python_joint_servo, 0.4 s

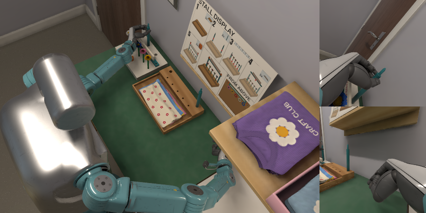R joints 76 35 -121 51 44 40 85, 611 -190 77, 8 74 -67, 90 24 37, 0, tips 21 44 80, 18 47 124, 6 44 75. L joints 30 12 14 65 -65 -21 156, 665 504 155, 99 0 -14, 0 -100 0, 10, tips 15 -32 125, 21 -57 126, 4 -58 125. Torso joints 314. Base. Camera 64 -550 1399, 28 42 -86, 85 -53 2
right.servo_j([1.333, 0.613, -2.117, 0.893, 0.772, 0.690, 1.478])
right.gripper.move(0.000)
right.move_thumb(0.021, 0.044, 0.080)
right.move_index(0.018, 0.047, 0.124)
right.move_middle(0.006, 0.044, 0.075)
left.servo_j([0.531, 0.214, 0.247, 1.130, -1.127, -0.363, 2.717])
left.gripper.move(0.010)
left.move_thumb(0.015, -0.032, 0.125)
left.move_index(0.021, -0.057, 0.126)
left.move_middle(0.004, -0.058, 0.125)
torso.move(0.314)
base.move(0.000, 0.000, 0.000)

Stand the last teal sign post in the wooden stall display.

right.move_index(0.018, 0.047, 0.125)
left.servo_j([0.519, 0.240, 0.213, 1.216, -0.947, -0.423, 2.575])
left.gripper.move(0.000)
left.move_thumb(0.017, -0.049, 0.119)
left.move_index(0.020, -0.044, 0.121)
left.move_middle(0.004, -0.053, 0.123)
